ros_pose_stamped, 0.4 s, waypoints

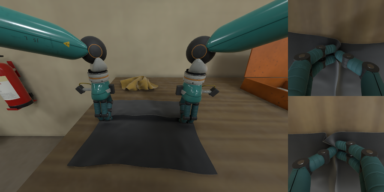R 491 -152 17, 0 0 -100, -100 5 1, 0, tips 0 -8 142, 12 7 144, -12 8 144. L 503 143 18, -1 -1 -100, 100 -3 -1, 0, tips 0 7 142, 12 -8 144, -12 -8 144. Base. Head 0 28. Camera 200 0 269, 88 0 -47, 0 -100 0
right_pose: {position: {x: 0.4906, y: -0.1519, z: 0.0172}, orientation: {x: 0.688, y: -0.726, z: -0.003, w: 0.000}}
right_gripper: {position: 0.0000}
right_thumb: {thumb_x: 0.0000, thumb_y: -0.0075, thumb_z: 0.1418}
right_index: {index_x: 0.0115, index_y: 0.0066, index_z: 0.1439}
right_middle: {middle_x: -0.0115, middle_y: 0.0077, middle_z: 0.1443}
left_pose: {position: {x: 0.5029, y: 0.1430, z: 0.0178}, orientation: {x: 0.717, y: 0.697, z: -0.005, w: 0.000}}
left_gripper: {position: 0.0000}
left_thumb: {thumb_x: 0.0000, thumb_y: 0.0070, thumb_z: 0.1420}
left_index: {index_x: 0.0115, index_y: -0.0078, index_z: 0.1444}
left_middle: {middle_x: -0.0115, middle_y: -0.0077, middle_z: 0.1441}
base: {forward: 0.0000, left: 0.0000, turn_left: 0.000}
head: {pan: 0.001, tilt: 0.489}

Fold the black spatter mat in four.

right_pose: {position: {x: 0.4959, y: -0.1519, z: 0.0595}, orientation: {x: 0.687, y: -0.726, z: 0.001, w: -0.004}}
right_thumb: {thumb_x: 0.0000, thumb_y: 0.0094, thumb_z: 0.1326}
right_index: {index_x: 0.0115, index_y: -0.0067, index_z: 0.1377}
right_middle: {middle_x: -0.0115, middle_y: -0.0076, middle_z: 0.1370}
left_pose: {position: {x: 0.5073, y: 0.1428, z: 0.0588}, orientation: {x: 0.717, y: 0.697, z: -0.001, w: 0.005}}
left_thumb: {thumb_x: 0.0000, thumb_y: -0.0110, thumb_z: 0.1320}
left_index: {index_x: 0.0115, index_y: 0.0067, index_z: 0.1378}
left_middle: {middle_x: -0.0115, middle_y: 0.0058, middle_z: 0.1379}
base: {forward: 0.0001, left: -0.0001, turn_left: 0.000}
